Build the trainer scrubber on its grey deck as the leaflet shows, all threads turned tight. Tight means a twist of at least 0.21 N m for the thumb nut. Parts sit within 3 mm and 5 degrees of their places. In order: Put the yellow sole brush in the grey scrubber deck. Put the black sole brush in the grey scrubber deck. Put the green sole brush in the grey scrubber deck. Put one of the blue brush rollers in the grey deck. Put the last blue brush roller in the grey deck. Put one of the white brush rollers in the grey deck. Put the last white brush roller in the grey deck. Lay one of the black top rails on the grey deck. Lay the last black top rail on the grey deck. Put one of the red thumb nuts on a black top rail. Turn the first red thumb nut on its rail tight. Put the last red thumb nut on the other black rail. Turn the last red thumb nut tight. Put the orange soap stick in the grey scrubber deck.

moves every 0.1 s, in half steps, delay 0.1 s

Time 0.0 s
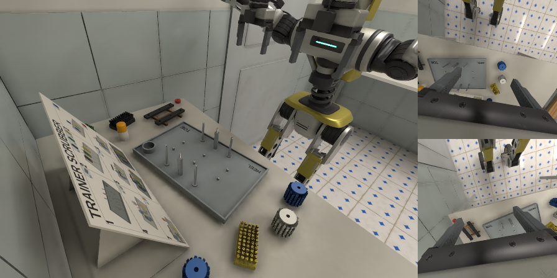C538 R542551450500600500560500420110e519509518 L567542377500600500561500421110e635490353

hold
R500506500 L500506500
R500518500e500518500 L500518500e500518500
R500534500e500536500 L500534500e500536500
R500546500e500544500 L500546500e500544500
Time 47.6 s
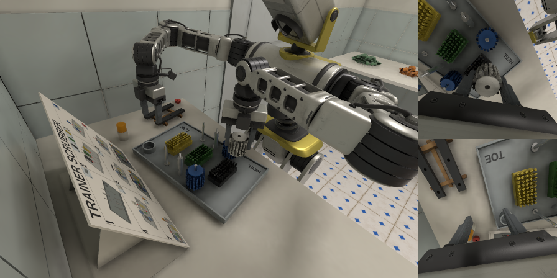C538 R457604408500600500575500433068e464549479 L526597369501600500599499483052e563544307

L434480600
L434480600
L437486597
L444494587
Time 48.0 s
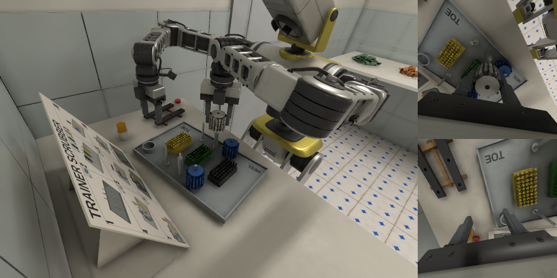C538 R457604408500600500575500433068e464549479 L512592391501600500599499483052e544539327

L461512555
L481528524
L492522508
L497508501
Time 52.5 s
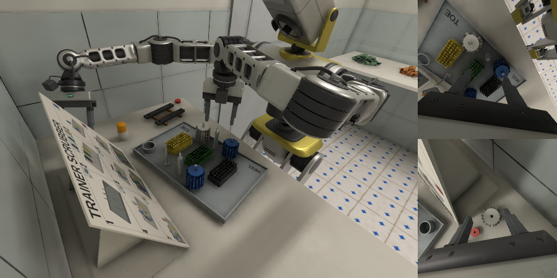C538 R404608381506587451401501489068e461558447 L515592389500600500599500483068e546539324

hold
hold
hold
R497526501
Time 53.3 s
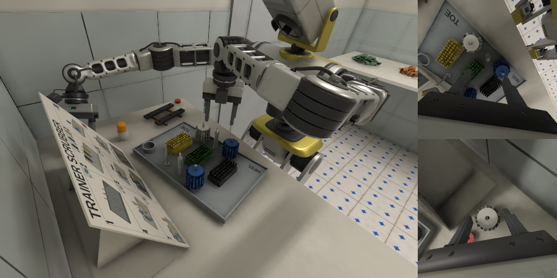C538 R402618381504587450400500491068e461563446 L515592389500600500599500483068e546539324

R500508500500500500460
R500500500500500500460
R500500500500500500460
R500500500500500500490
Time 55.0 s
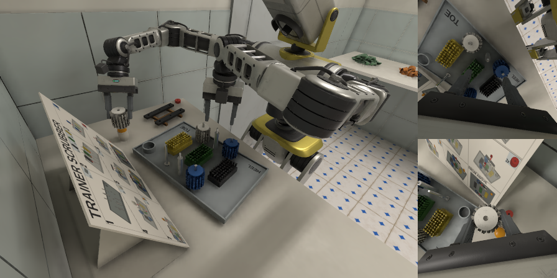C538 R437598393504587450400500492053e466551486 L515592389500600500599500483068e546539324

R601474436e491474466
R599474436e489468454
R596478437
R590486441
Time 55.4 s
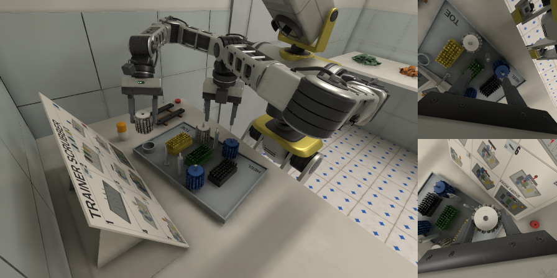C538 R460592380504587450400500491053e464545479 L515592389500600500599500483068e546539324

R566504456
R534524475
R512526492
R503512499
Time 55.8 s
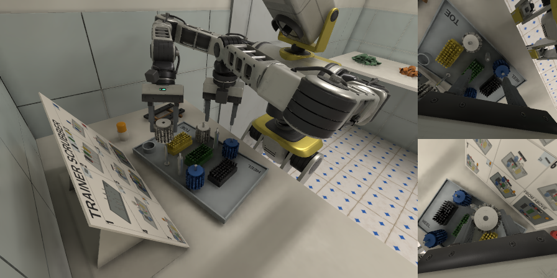C538 R475593370504587450400500491053e462543469 L515592389500600500599500483068e546539324

hold
hold
R497504501
R497508501
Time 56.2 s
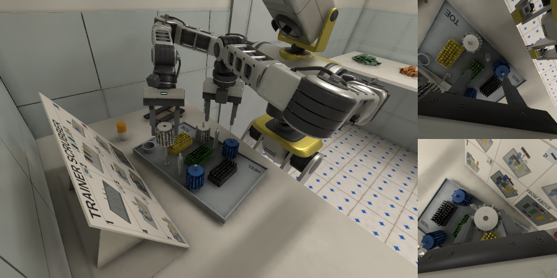C538 R475594370504587450400500491053e462544469 L515592389500600500599500483068e546539324

R500512500
R500514500
R500520500
R500530500
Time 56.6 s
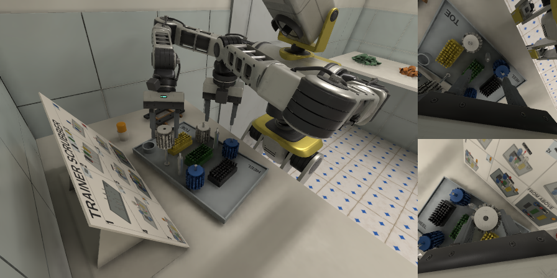C538 R475597370504587450400500491053e462545469 L515592389500600500599500483068e546539324

R500546500
R500558500e497518492
R500562500e497520492
R500558500e497518497
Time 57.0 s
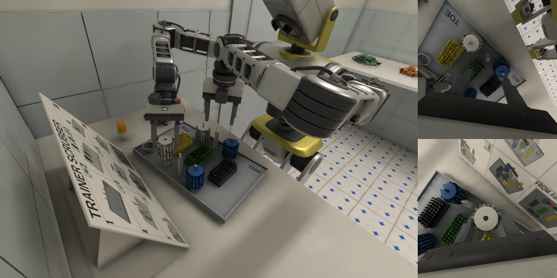C538 R475608370504587450400500491053e461548468 L515592389500600500599500483068e546539324

R500542500e498516495
R500524500
R500512500
hold
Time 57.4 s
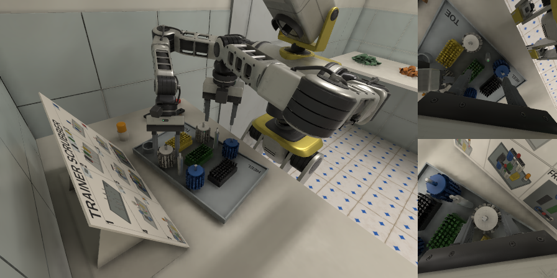C538 R475616370504587450400500491053e461552467 L515592389500600500599500483068e546539324

hold
R499502502500500500515
hold
hold
hold
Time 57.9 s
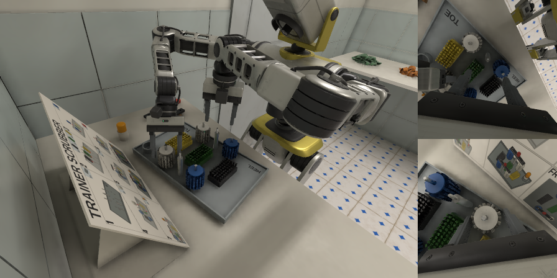C538 R475617370504587450400500491068e461552467 L515592389500600500599500483068e546539323

R501484498 L510500496
R501460498 L530500491
R501434503500496500500 L555500482
R501416509500492500500 L576500474
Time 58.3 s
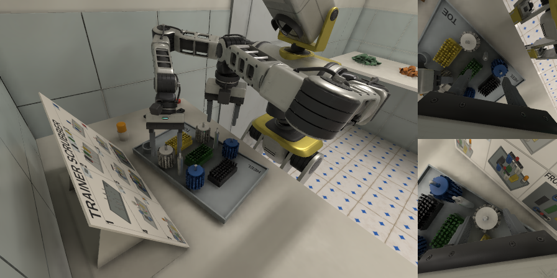C538 R475613370504587450400500491068e461551467 L518592388500600500599500483068e548539322

R500422526500474500470 L586500471e548490459
R499450554498446499500 L588500472
R498484575496428498500 L575498477
R499514584497418497500 L553500483
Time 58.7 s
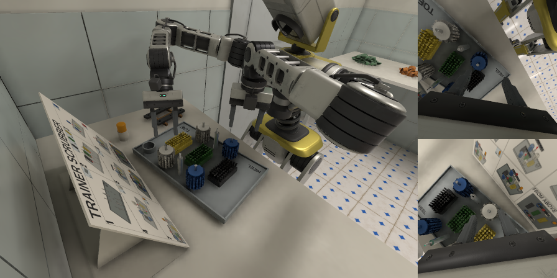C538 R475597377515586452405500470038e463548475 L536592382499600500599501483068e558538313

R500530587497414497500 L531500489
R498534591497414497500e507516520 L513500495
R495536594499414497500
R495536594499414497500
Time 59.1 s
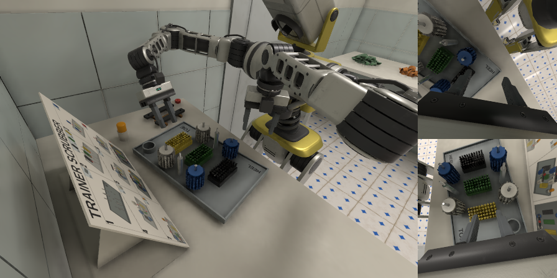C538 R474602396543584469441500419038e465553484 L544592380499600500599501483068e562537309

R492536595499414497500
R490536596501414498500
R489536597501414498500
R487536597502412496500
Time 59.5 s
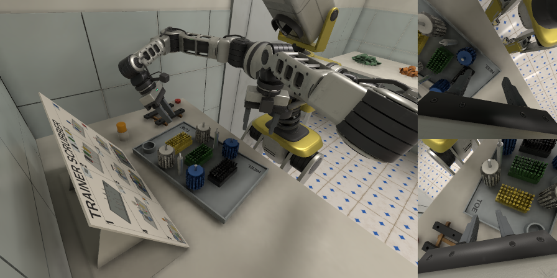C538 R473609417556583501502499400038e465557485 L544592380500600500599500483068e562537310

R484534595503414497500e500504500
R482532588503420499500e503500508
R484528574503432499500e505502513
R488520554503450499500
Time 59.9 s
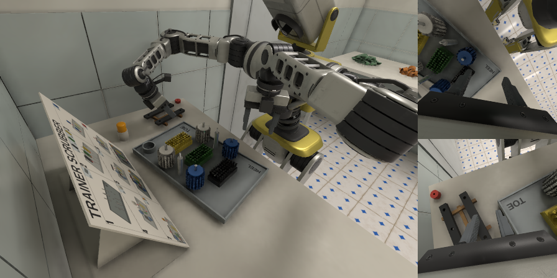C538 R469616438546582535561499421038e466558486 L544592379500600500599500483068e562537310

R493510532502470501500
R497504512
hold
hold
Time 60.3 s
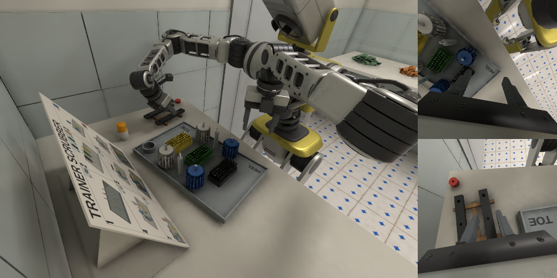C538 R468619445536581546579500439038e466559488 L544592380500600500599500483068e562538310

hold
R500514500
R500528500500498500500
R499530502
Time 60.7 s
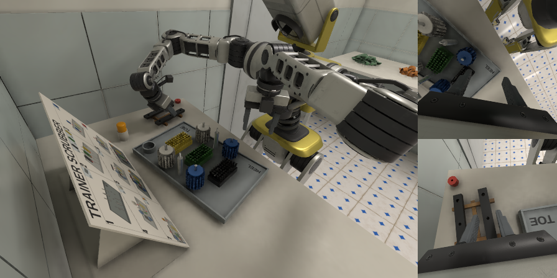C538 R468621445536581547579500439038e466559488 L544592380500600500599500483068e562538310

R499524502
R500514500
R500506500500500500462
hold
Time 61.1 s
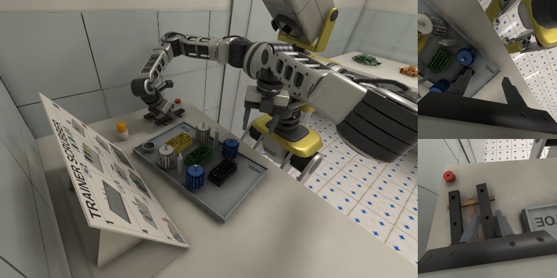C538 R468626446536581547580500440038e466561487 L544592380500600500599500483068e562538310

R500500500
hold
R500496500
R501476498
R504452495500504500500
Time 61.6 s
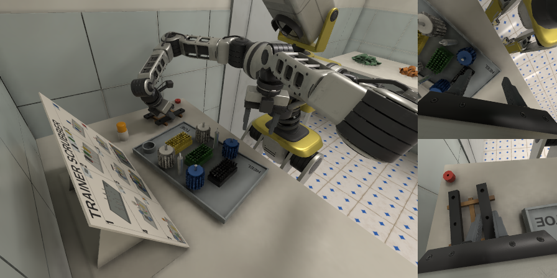C538 R468625446536581547580500440023e466561487 L544592380500600500599500483068e562538310

R519434482500516500500
R536428467500532500500
R555434447500548500500e499478497 Le501500498
R568446431501562498500e499480497
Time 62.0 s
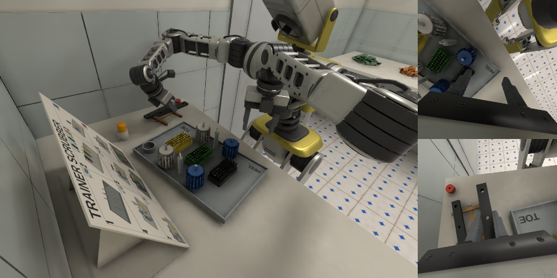C538 R472612442541581542571500430023e466558488 L544592380500600500599500483068e562538310

R577460422501572498500
R582470415500578500500
R583474411498580499500
R581474411498580499500
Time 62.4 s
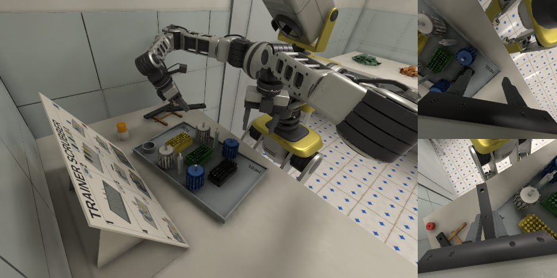C538 R488603425556581516527501404023e466555488 L544592380500600500599500483068e562538310

R580474410498580499500e502486501
R577474411498580499500e499482493
R571482415498576499500e494480484
R562492426498568499500
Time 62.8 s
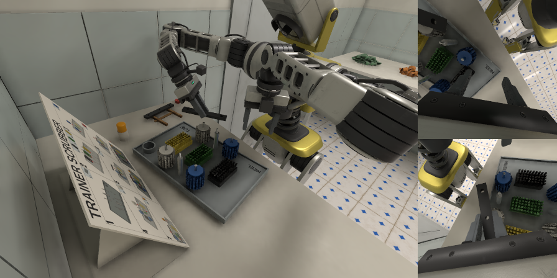C538 R506597406555582482467501406023e466552488 L544592380500600500599500483068e562537310

R541510450498546499500
R519524476496522498500
R506520492
R501508498500502500500
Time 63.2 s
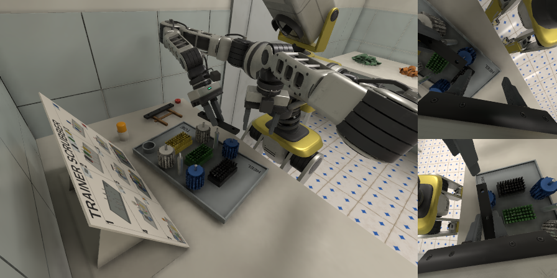C538 R516598395545581463436500423023e464550482 L544592379500600500599500483068e562538310

hold
hold
R498504499
R496508498500498500500
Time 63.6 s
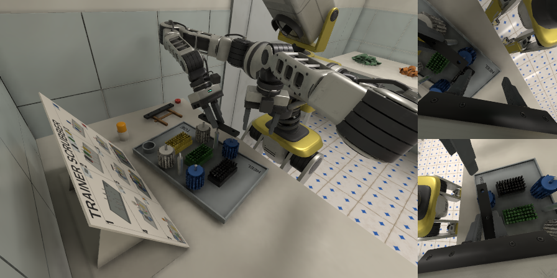C538 R516599395545581463436500423023e464550482 L544592380500600500599500483068e562537310

R498512499
R500514500
R500518500
R500520500
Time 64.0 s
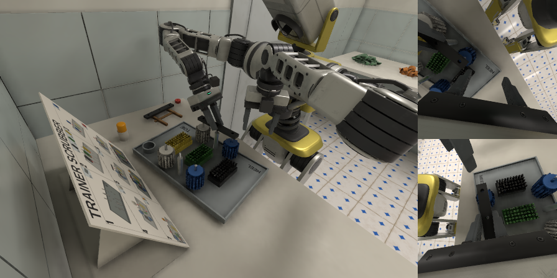C538 R515602394545581463436501423023e464551482 L544592380500600500599500483068e562537310

R500520500
R500520500
hold
hold
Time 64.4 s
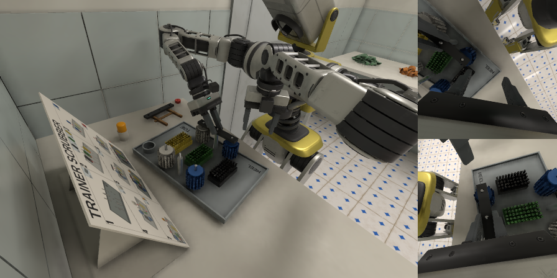C538 R515606394545581463436500423023e464553481 L544592380500600500599500483068e562537310

hold
R500502500500500500515
hold
hold
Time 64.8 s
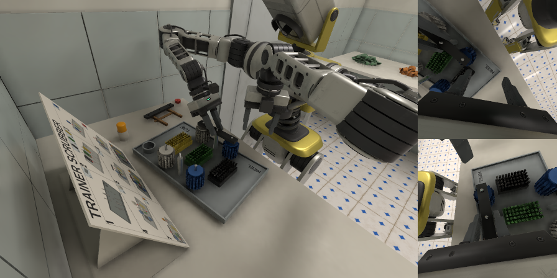C538 R515607394545581463436500423038e464554481 L544592380500600500599500483068e562538310

hold
R498486499
R498462499
R481454509500510500500
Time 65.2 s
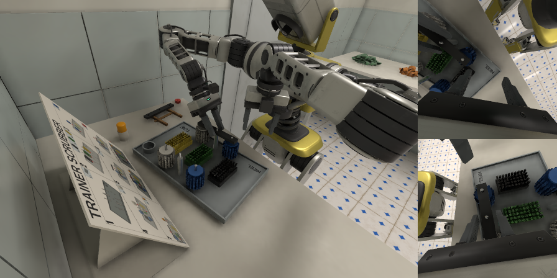C538 R515606394546581463436500423038e464553482 L544592380500600500599500483068e562538310

R450460526500530500500
R419478542500546500500
R403504550500554500500
R398520557500558500500
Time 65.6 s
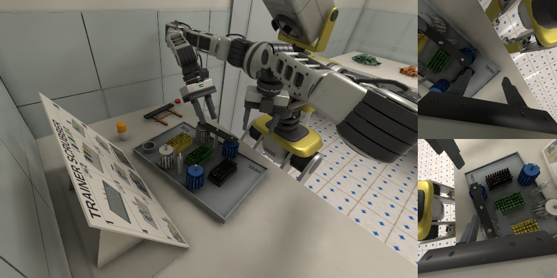C538 R505598400537581454422500438038e470552495 L544592380500600500599500483068e562538310

R397524563500560500500
R401524569500560500500
R407522576502560501500
R416522586502560501500e591520558
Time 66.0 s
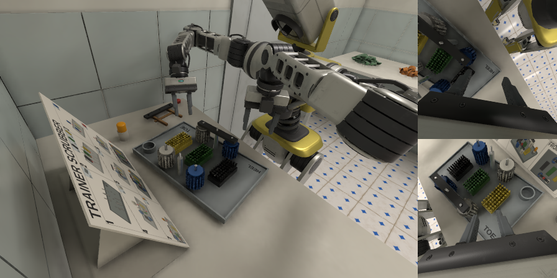C538 R482602413513580442402501478038e488557516 L544592380500600500599500483068e562538310

R423522593502560501500e594524551
R430522598500560500500
R437524602500560500500
R444530600502556501500
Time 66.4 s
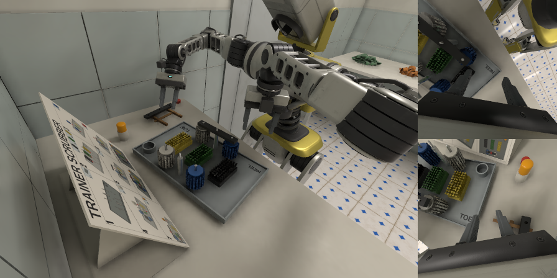C538 R464607434486581443403501525038e508561528 L544592380500600500599500483068e562537310

R451536590502550501500e561506515
R465542568502536501500
R480542537500520500500
R494532515500508500500
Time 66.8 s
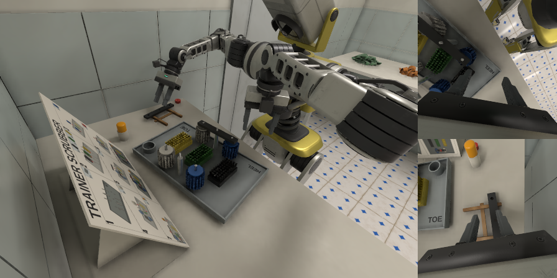C538 R454615453466581452419500558038e522562531 L544592380500600500599500483068e562538310

R498514504
hold
R500500500
hold
R500508500
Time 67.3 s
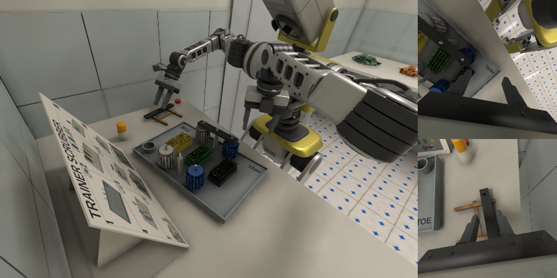C538 R453619455465581453421500561038e522562531 L544592380500600500599500483068e562538310

R500520500
R498528499
R498526499
R498518499
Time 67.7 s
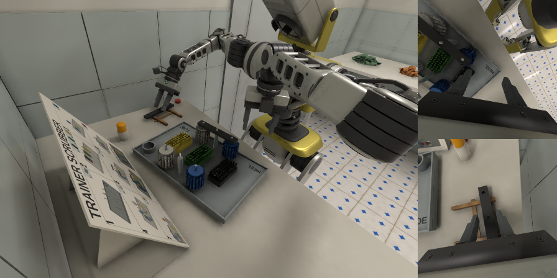C538 R453623455465581453421501561038e521561531 L544592380500600500599500483068e562538310

R499508502
R499502502500500500462
hold
hold
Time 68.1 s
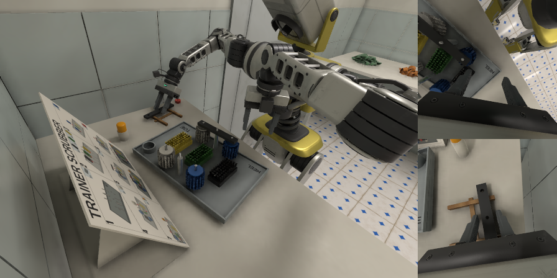C538 R452625455465581453421500561029e520561531 L544592380500600500599500483068e562538310

hold
R501488498e504508500
R502464494500498500500
R509448473500488500500
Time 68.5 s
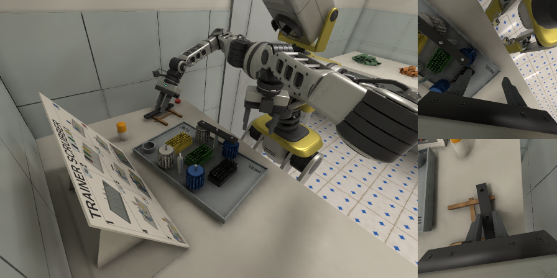C538 R453625455465581453421501561023e520562531 L544592380500600500599500483068e562538310

R521448440500474500500
R529456410500460500500
R536466396500452500500
R538472390500450500500
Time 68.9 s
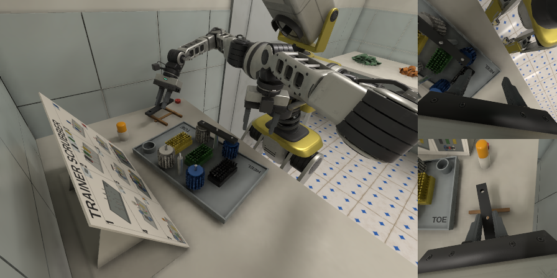C538 R457614443474581448411500545023e513561529 L544592380500600500599500483068e562538310

R541474389500450500500
R540474391498450499500
R537474392497450501500
R539474393499450502500e406480414
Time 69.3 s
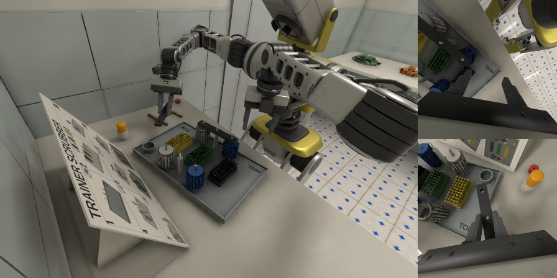C538 R466608418496581442400500508023e491558518 L544592380500600500599500483068e562538310

R539474393500450500500e411470402
R539474393500450500500
R539472393500450500500
R540472395498450499500
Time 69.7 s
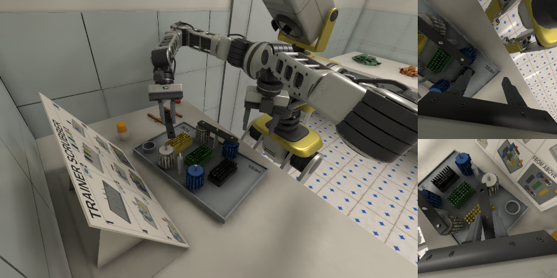C538 R474602394518581445405500469023e471552497 L544592380500600500599500483068e562538310

R540474395498450499500
R539478399498452499500
R536484405500456500500
R527500427499466502500
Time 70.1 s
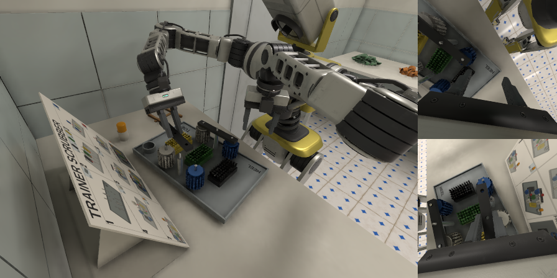C538 R483596371538581455423501436023e461550468 L544592380500600500599500483068e562537310

R515522459497480501500e499508445
R504526484498492499500
hold
hold
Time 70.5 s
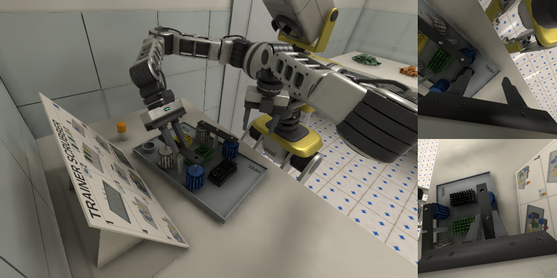C538 R487599361545581462436500423023e460551453 L544592380500600500599500483068e562538310

hold
R501504503
R501510503
R500512500
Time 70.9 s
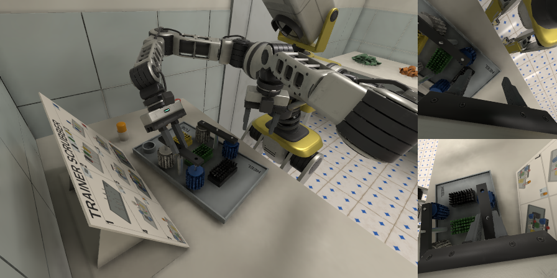C538 R487600361545581462436500423023e460552453 L544592380500600500599500483068e562538310

R500514500
R500518500
R500520500
R500520500
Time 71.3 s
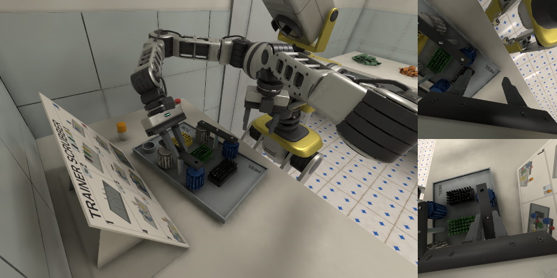C538 R487604361545581462436500423023e460553453 L544592380500600500599500483068e562538310

R500520500
hold
R500504500
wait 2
R500504500500500500515
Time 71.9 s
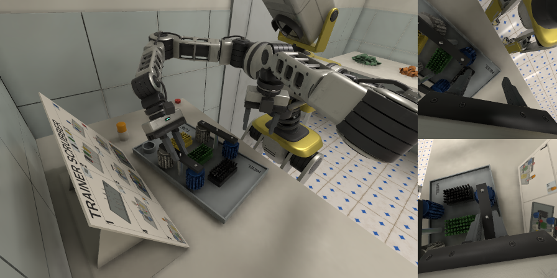C538 R487606361545581462436500423023e460555453 L544592380500600500599500483068e562538310

hold
hold
hold
R500486500
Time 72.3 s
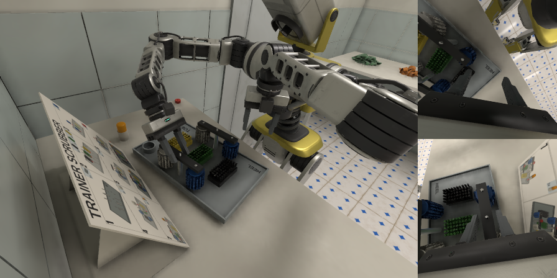C538 R487607361545581462436500423038e460555453 L544592380500600500599500483068e562538310

R500464500
R486450513503500503505
R460450537509500510500
R436464560513500514500
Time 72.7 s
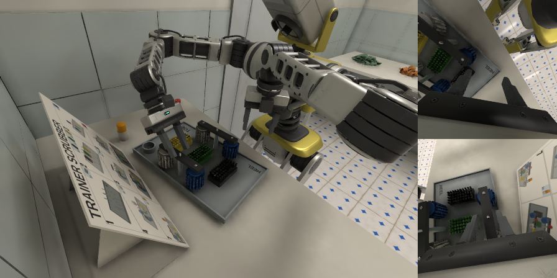C538 R486600362544582463436500423038e460552454 L544592379500600500599500483068e562538310

R420486575516500518500e504474543
R411500577517500520500e505476544
R403504574517500520500
R398504565519500521500
